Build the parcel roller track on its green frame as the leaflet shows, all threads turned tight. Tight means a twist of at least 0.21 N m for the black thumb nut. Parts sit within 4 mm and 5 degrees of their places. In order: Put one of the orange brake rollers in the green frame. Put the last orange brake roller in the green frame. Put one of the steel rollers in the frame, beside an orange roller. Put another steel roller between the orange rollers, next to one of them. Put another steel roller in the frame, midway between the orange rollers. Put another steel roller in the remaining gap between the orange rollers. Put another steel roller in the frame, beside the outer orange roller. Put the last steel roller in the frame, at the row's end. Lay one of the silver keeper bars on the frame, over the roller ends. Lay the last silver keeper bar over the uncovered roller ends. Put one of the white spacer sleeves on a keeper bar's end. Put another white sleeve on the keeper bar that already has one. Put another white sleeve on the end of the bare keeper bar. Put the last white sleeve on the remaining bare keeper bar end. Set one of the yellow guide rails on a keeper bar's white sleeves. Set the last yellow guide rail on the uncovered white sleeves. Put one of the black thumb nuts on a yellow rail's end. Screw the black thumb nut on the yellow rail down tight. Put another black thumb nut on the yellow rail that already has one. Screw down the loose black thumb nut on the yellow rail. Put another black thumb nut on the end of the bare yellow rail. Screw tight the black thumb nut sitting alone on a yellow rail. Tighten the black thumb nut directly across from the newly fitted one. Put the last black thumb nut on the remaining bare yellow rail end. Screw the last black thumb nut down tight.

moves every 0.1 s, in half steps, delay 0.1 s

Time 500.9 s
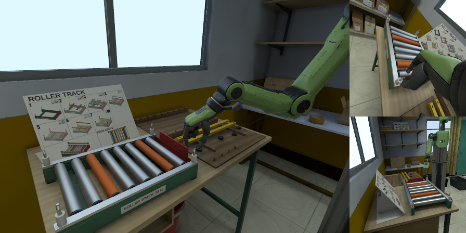C520 R521576389500600500400500494015t515526624i515568625m507543574r490541566e613542415

hold
hold
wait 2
Rt500496501i500506502m499500504
Rt500484502i500518502m499504521
Rt500472501i506529501m498525543
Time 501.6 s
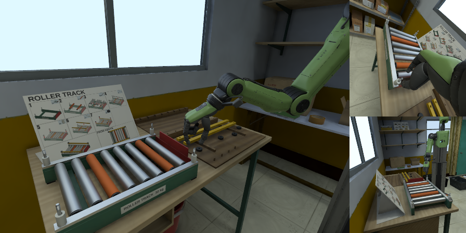C520 R521574389500600500400500494019t515524625i515572626m506543577r490541566e613541415

Rt500469498i506526498m498548544
Rt500478497i506519497m501552526
Ri504509498m502538507
Ri503504499m502519500
hold
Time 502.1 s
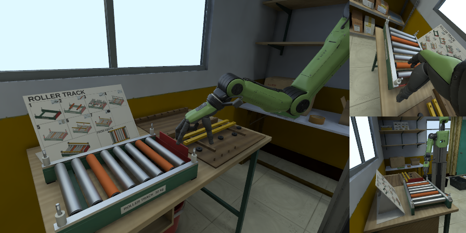C520 R521574389500600500400500494096t515489623i523606624m506602626r490541566e613541415

Rt500499500
R500498500t500508501i500495501m500496500
R503486505499504498500t500516502i500488501m500488500
R506478515499508498500t500514501i500489500
R512496539501514497500i500493498m500489499
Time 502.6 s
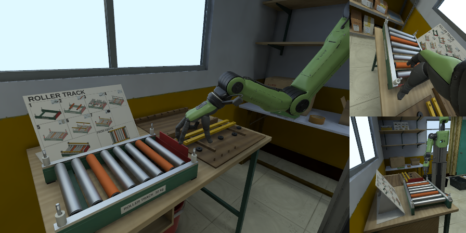C520 R521572390500600500400500496083t515498625i523595627m506598626r490541566e613541415

R521524561501520497500t500504500i500492499m500489500
R526540575501524497500t500500498i500488500m500488500
R529542580501526497500t500501498i500487500m500488500
R531538583501526497500t500508499i500488500m500488500
R532536585504526498500t500510500i500490500m500488500
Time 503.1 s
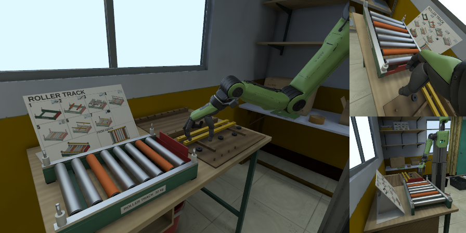C520 R527580408503600500401503517058t515506625i523578625m506580625r490541566e618543427

R534532586503526501500t500511500i500495500m500495500
R534530586503526501500t500511500i500496500m500496500
R537526587504526500500t501500500i500499500
R538522589505524502500t501503500i500496500m500495499r500500499
R537518587505524504500t500505500i500499500m500499500r500499500
